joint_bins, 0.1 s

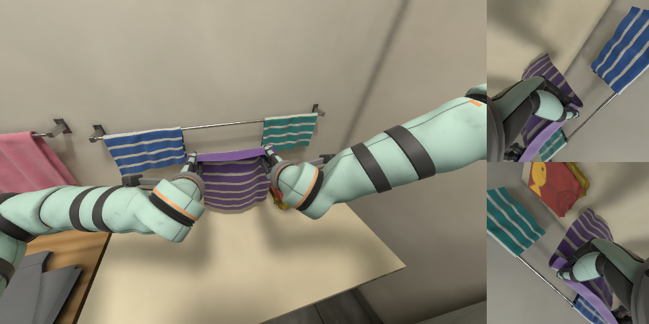R joints 141 52 -125 126 40 -64 -36, 590 -61 1044, 92 28 26, 25 8 -96, 0, tips 13 33 105, 18 43 106, 4 41 106. L joints 85 53 -59 133 68 -129 -48, 554 125 1045, 96 5 26, -26 -1 97, 0, tips 12 -31 105, 19 -42 106, 2 -41 106. Torso joints 160. Base. Head 0 23. Camera 214 0 1287, 80 0 -60, 0 -100 0

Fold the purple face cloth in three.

128 128 128 128 128 128 128 0 128 128 128 128 128 128 128 128 128 128 128 128 128 128 128 128 0 128 128 128 128 128 128 128 128 128 128 128 128 128 128 128
